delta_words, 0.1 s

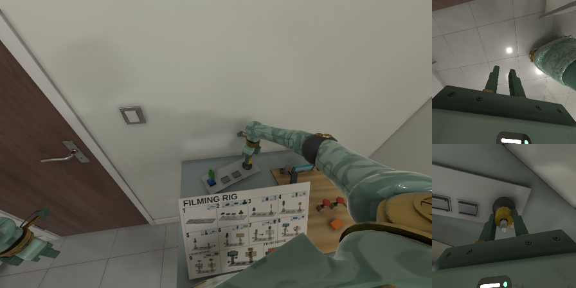R 181 602 540, 0 100 0, 58 0 82, 33. L -584 628 123, 0 100 1, 96 0 -27, 22. Base. Camera 1527, 0 67 75, 100 0 0

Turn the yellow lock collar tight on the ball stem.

R right 1 away 2 cw 30 close 5 L away 1 B500500500
